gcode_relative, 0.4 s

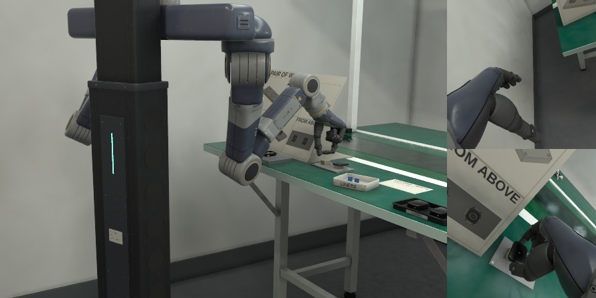R 474 -245 51, 0 0 -100, 94 -35 0, 24, tips 15 18 124, 15 72 125, 7 44 64, -10 41 57, -22 41 52. L 376 419 140, 0 0 -100, -100 0 0, 96, tips 15 12 123, 21 -106 124, 4 -106 125, -13 -107 122, -28 -104 102. Base. Camera -1082 -975 411, 79 57 -21, 58 -81 0

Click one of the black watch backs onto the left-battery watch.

T1 G91 G1 X-7.5 Y6.5 Z5.8 A0.0 B0.0 C0.0 S9.9
T1 M100 (middle) 0.0 1.0 -0.7
T1 M100 (ring) -0.9 0.8 -0.7
